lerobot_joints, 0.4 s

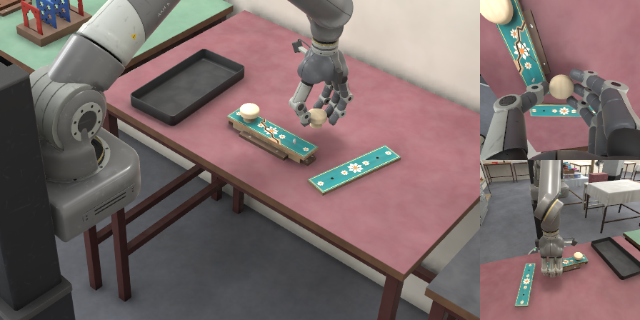R joints -4 54 -15 78 0 59 -17, 711 -63 890, -1 0 -100, 97 -25 -1, 43, tips 0 -32 176, 30 26 177, 0 35 179, -30 26 177. Torso joints 810. Base. Camera -556 -960 1988, 58 52 -63, 69 -73 3
{"j1.pos": -4.0, "j2.pos": 54.2, "j3.pos": -15.1, "j4.pos": 77.9, "j5.pos": 0.2, "j6.pos": 58.7, "j7.pos": -16.9, "grip.pos": 28, "thumb_x.pos": 0.0, "thumb_y.pos": -31.5, "thumb_z.pos": 176.1, "index_x.pos": 30.3, "index_y.pos": 25.8, "index_z.pos": 176.8, "middle_x.pos": 0.0, "middle_y.pos": 34.8, "middle_z.pos": 178.6, "ring_x.pos": -30.3, "ring_y.pos": 25.6, "ring_z.pos": 177.1, "t1.pos": 809.6, "forward.pos": 0.0, "left.pos": 0.0, "turn_left.pos": 0.0}

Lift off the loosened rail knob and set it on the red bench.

{"j1.pos": -10.7, "j2.pos": 59.3, "j3.pos": -27.8, "j4.pos": 72.8, "j5.pos": 11.7, "j6.pos": 64.4, "j7.pos": 26.8, "grip.pos": 18, "thumb_x.pos": 0.0, "thumb_y.pos": -27.6, "thumb_z.pos": 175.2, "index_x.pos": 30.3, "index_y.pos": 26.8, "index_z.pos": 177.8, "middle_x.pos": 0.0, "middle_y.pos": 24.9, "middle_z.pos": 176.4, "ring_x.pos": -30.3, "ring_y.pos": 25.9, "ring_z.pos": 177.2, "t1.pos": 809.9, "forward.pos": 0.0, "left.pos": 0.0, "turn_left.pos": 0.0}
